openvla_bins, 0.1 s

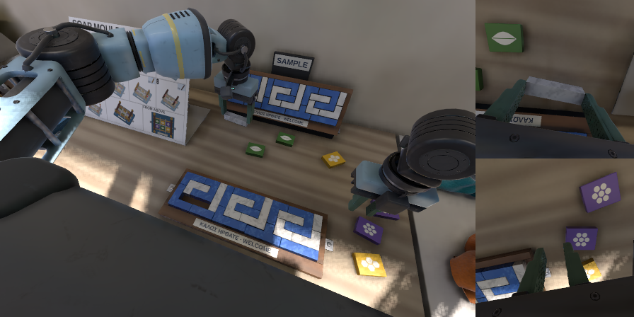R 270 106 418, 0 60 80, 94 27 -21, 25. L -4 -137 596, 1 60 80, -88 -37 28, 78. Base. Head 21 53. Camera 1331, 0 -60 -80

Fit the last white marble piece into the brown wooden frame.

128 128 128 128 128 128 59 121 143 115 128 127 127 158 128 128 128 128 128
